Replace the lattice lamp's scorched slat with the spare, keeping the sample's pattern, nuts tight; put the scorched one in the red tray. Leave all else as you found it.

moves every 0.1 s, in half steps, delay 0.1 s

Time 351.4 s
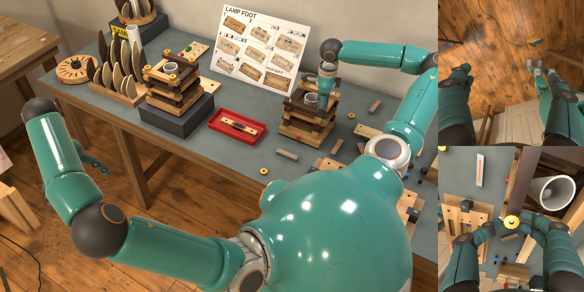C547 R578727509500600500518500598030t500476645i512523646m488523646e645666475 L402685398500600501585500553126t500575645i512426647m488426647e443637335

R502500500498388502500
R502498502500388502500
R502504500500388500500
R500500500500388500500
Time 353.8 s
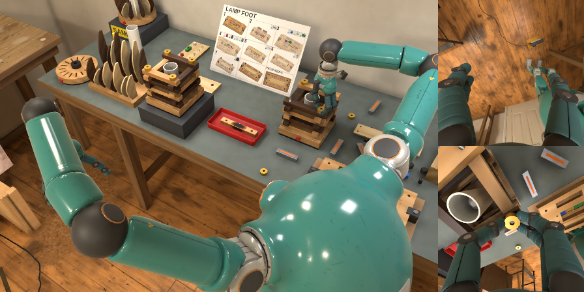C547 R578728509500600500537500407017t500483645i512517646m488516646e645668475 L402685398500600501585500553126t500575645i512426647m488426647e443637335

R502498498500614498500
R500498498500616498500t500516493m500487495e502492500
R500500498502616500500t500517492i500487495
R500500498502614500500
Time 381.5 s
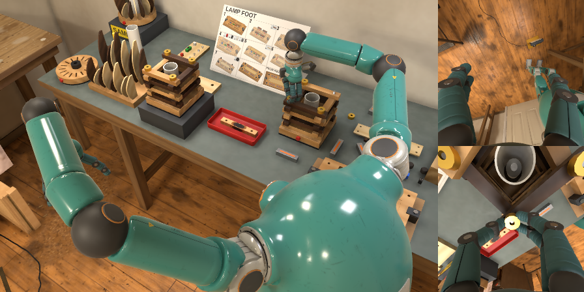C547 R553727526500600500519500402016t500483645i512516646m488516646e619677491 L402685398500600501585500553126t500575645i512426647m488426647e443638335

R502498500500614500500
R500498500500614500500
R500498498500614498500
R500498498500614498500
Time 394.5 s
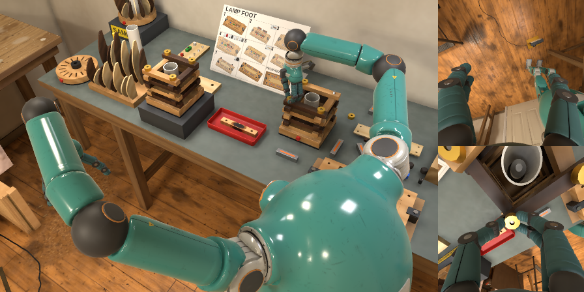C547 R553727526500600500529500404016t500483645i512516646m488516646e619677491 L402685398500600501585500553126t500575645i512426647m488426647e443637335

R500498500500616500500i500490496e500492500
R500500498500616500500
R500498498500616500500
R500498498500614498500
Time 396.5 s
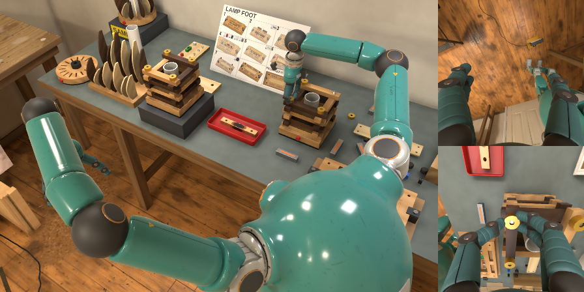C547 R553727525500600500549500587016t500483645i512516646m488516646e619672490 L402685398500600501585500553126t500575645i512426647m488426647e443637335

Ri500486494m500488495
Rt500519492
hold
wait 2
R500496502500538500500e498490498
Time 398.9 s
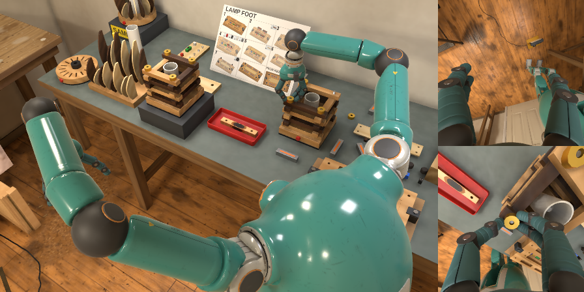C547 R553727526500600500599500516021t500480646i512518647m488519646e619671489 L402685398500600501585500553126t500575645i512426647m488426647e443637336

Rt500493499i500509499m500506500
Ri500507500m500505500
Rt500496500m500504500
hold
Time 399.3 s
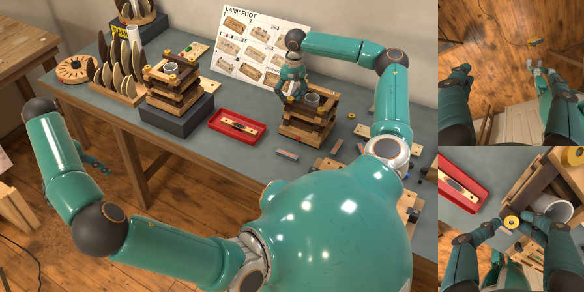C547 R553727525500600500599500516034t500473645i512525646m488524646e619671489 L402685398500600501585500553126t500575645i512426647m488426647e443637336

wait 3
R500498500
R500494500
R500474500
R500456500e497478496
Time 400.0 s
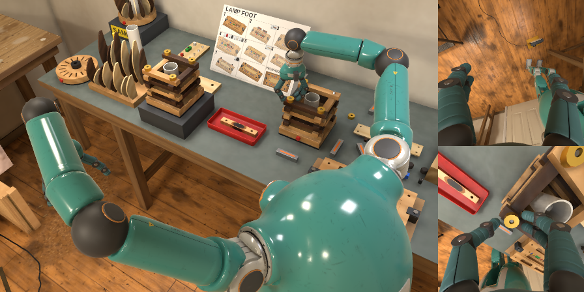C547 R553726525500600500599500516036t500473645i512526646m488526646e619671489 L402685398500600501585500553126t500575645i512426647m488426647e443637336

R508450501
R522456505500498500500
R553468514500490500500
R584482524500484500500
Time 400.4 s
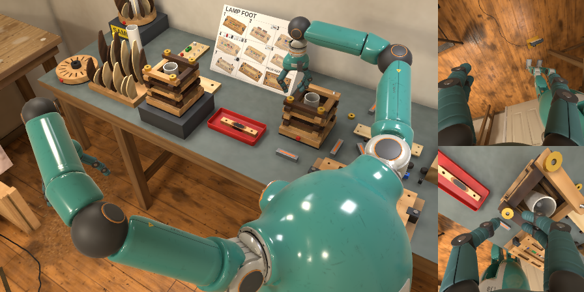C547 R557716526500600500598500517036t500473645i512526646m488526646e619667488 L402685398500600501585500553126t500575645i512426647m488426647e443637336

R603494528500480500500
R607498529500476500500
R605500529500474498500
R605500529500474498500
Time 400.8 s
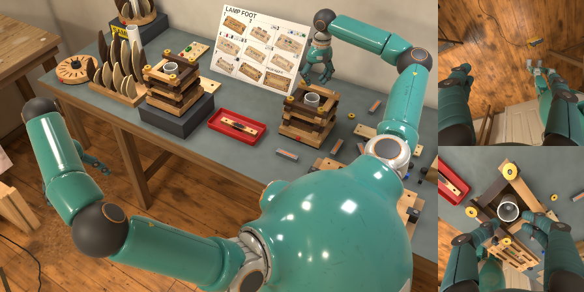C547 R579714532500600500594500533036t500473645i512526646m488526646e632667483 L402685398500600501585500553126t500575645i512426647m488426647e443637335

R607500529500474500500
R607500529500474500500e540494473
R605504529500474500500
R602512526500474500500
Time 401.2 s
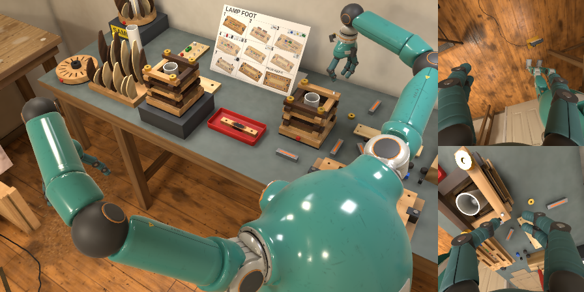C547 R602715539500600500586500550036t500473645i512526646m488526646e642667478 L402685398500600501585500553126t500575645i512426647m488426647e443637335

R588540523500474500500
R568566518500474500500
R539590511500474498500
R516604504500474498500
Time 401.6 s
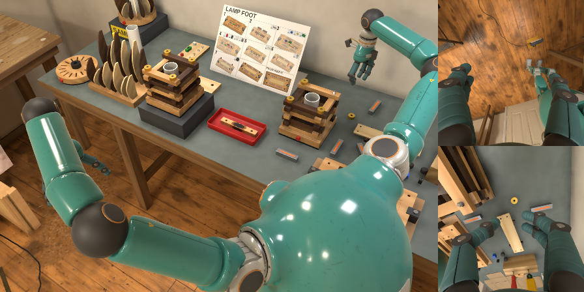C547 R619725544500600500575500566036t500473645i512526646m488526646e647669475 L402685398500600501585500553126t500575645i512426647m488426647e443637335

R502610500500474500500
R500608500500474500500
R500600498502478500500
R500586498502484500500
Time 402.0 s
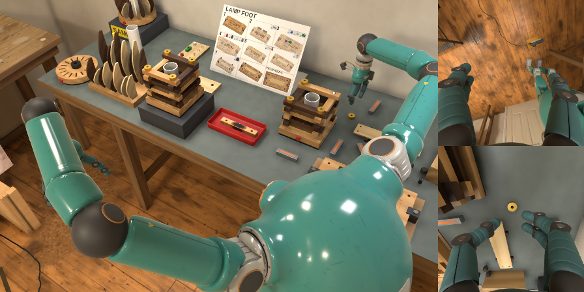C547 R620749544501600500561500579036t500473645i512526646m488526646e647675476 L402685398500600501585500553126t500575645i512426647m488426647e443637335

R500562500500490500500e491512509
R500538500e491504507
R500516502e498504502
R500506500
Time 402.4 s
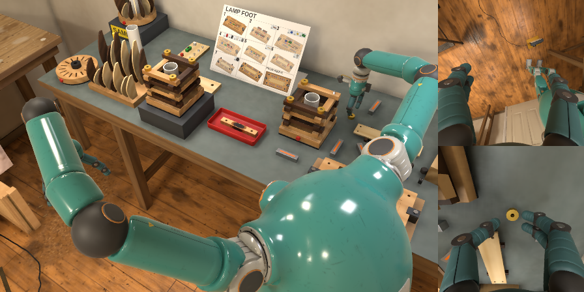C547 R620760544501600500556500583036t500473645i512526646m488526646e646679478 L402685398500600501585500553126t500575645i512426647m488426647e443637335

hold
hold
hold
hold
hold
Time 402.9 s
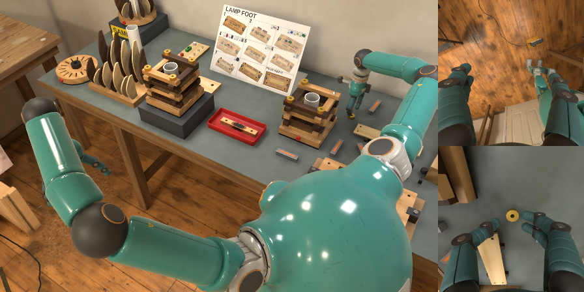C547 R620761544501600500556500583036t500473645i512526646m488526646e646679478 L402685398500600501585500553126t500575645i512426647m488426647e443638335

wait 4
R502516500
R502530500
R502532500500500502500
R502526500
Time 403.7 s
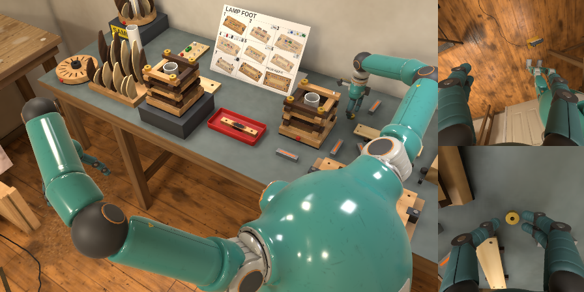C547 R620765544500600500556500583036t500473645i512526646m488526646e645680479 L402685398500600501585500553126t500575645i512426647m488426647e443638335

R502520500
R500516500
hold
R500502500
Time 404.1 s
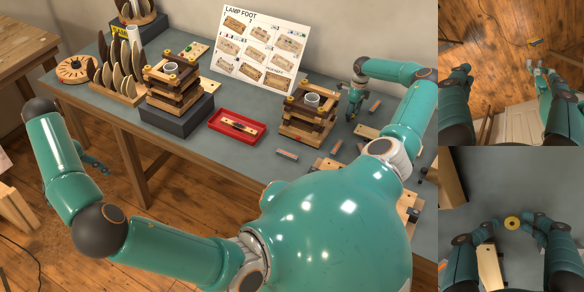C547 R620769544500600500556500583036t500473645i512526646m488526646e645682479 L402685398500600501585500553126t500575645i512426647m488426647e443638335

Rt500504500i500496500m500497500
Rt500512500i500489500m500489500
Rt500512500i500489500m500489500
Rt500511500i500488500m500489500
Rt500504498i500499499m500498499
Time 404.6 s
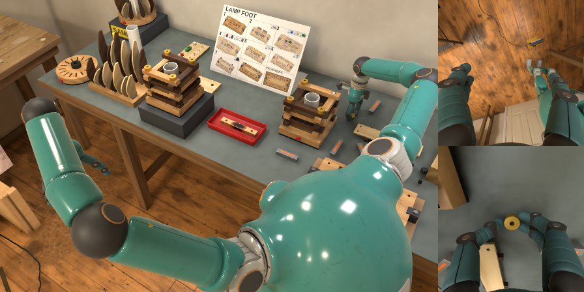C547 R620769544500600500556500583021t500481646i512518646m488519647e645682479 L402685398500600501585500553126t500575645i512426647m488426647e443638335

Rt500510495i500495498m500492497
Rt500517491i500490495m500487494
Rt500518491i500489495m500486494
Rt500518492i500488495m500485494
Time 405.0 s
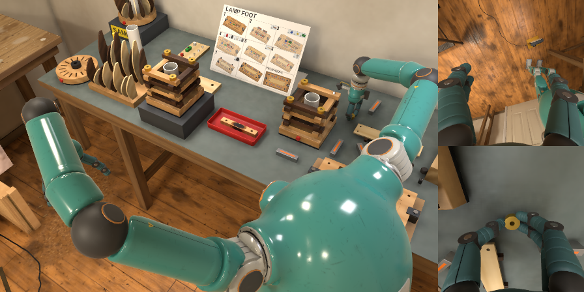C547 R620769544500600500556500583016t500483645i512516646m488518646e645682479 L402685398500600501585500553126t500575645i512426647m488426647e443638336

Rt500517493
hold
hold
hold
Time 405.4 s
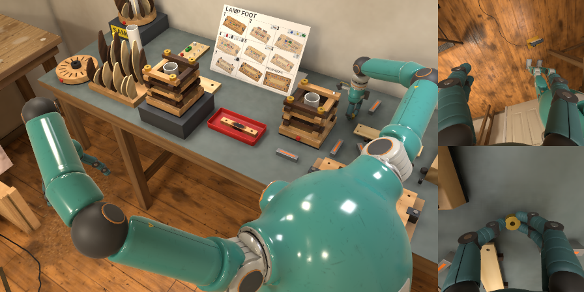C547 R620769544500600500556500583016t500484644i512515646m488518646e645683479 L402685398500600501585500553126t500575645i512426647m488426647e443638335

hold
R500484500
R500468500
R500454500500496500500
R500448500500490500500
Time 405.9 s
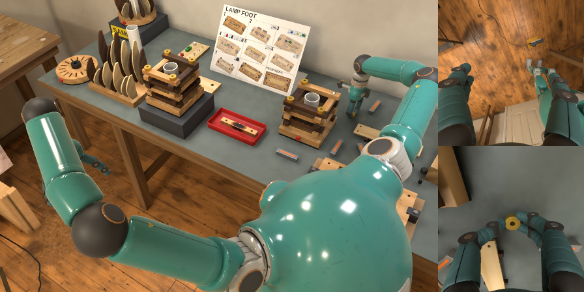C547 R620766544500600500556500583016t500484644i512515646m488518646e646681479 L402685398500600501585500553126t500575645i512426647m488426647e443638335

R500446500500472500500
R500448500500450500500
R500450500500428500500
R498450502500410500500
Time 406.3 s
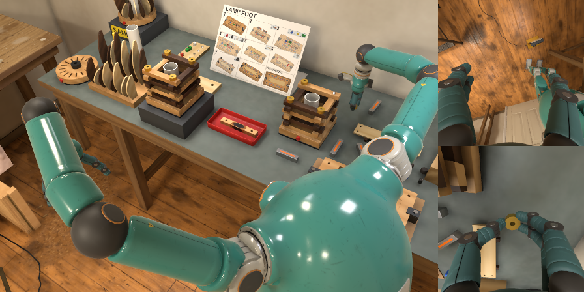C547 R621754544500600500537500593016t500484644i512515646m488518646e647678476 L402685398500600501585500553126t500575645i512426647m488426647e443638335

R500450500498398500500
R500450500498396500500e501484494
R500450500500396500500e501480494
R500450500500396500500
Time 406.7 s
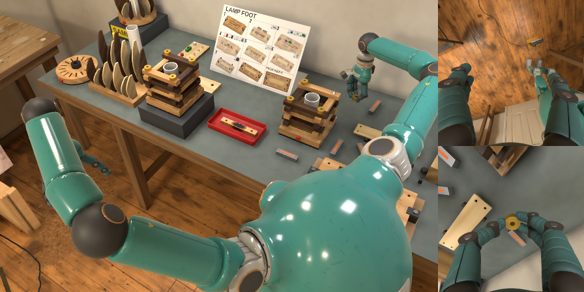C547 R620743544500600500467500594016t500484644i512515646m488518646e648675475 L402685398500600501585500553126t500575645i512426647m488426647e443638335

R500452500498394500500
R500450502498394500500
R496450500500394502500
R490452497500396502500
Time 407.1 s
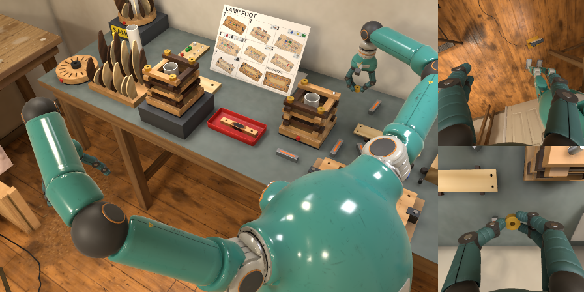C547 R620733544500600500410500543016t500484644i512515646m488518646e648672475 L402685398500600501585500553126t500575645i512426647m488426647e443637336

R485454494500396500500
R477458491500396500500
R467466486500394500500
R462474481500394500500e496488503
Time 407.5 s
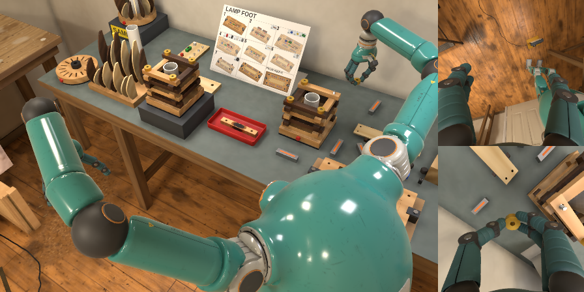C547 R617723543500600500406500467016t500484644i512515646m488518646e648671474 L402685398500600501585500553126t500575645i512426647m488426647e443637335

R458484481498394500500e494490503
R454490480498396500500
R452498480498396500500
R454498480500396502500
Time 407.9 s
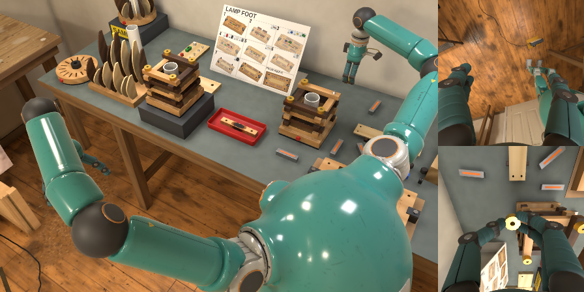C547 R608719538500600500457500410016t500484644i512515646m488518646e646670475 L402685398500600501585500553126t500575645i512426647m488426647e443637336

R454502478500398502500
R454502478500406502500m500484494
R456504481500424500500
R458508481500444500500e489498509
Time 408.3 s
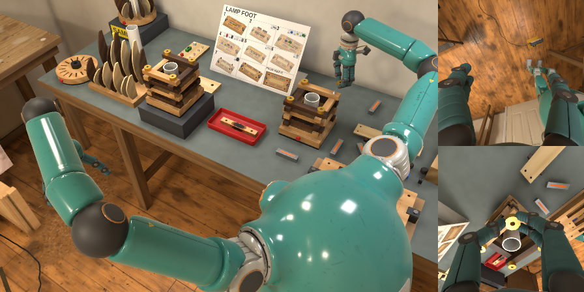C547 R598719534500600500530500405016t500484644i512515646m488518646e645670476 L402685398500600501585500553126t500575645i512426647m488426647e443637335

R469514486500468500500e491494505
R483516492500486502500e498500502
R495512495
hold
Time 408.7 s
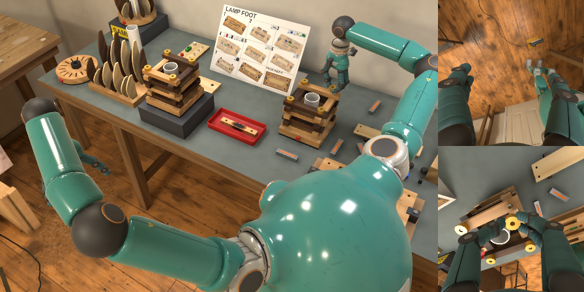C547 R591721531500600500555500417016t500484644i512515646m488518646e643670477 L402685398500600501585500553126t500575645i512426647m488426647e443637335

hold
hold
hold
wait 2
R509504511
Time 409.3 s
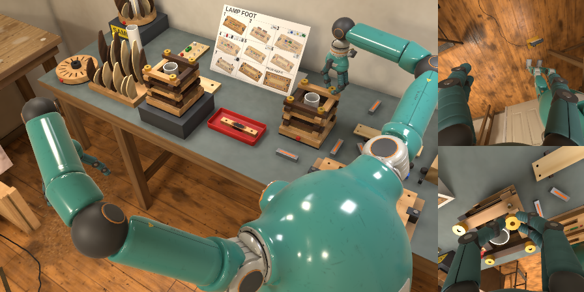C547 R591722531499600500555501417016t500484644i512515646m488518646e644670477 L402685398500600501585500553126t500575645i512426647m488426647e443638335

R518508520500500498500
R518510518
R513510512
R507512505
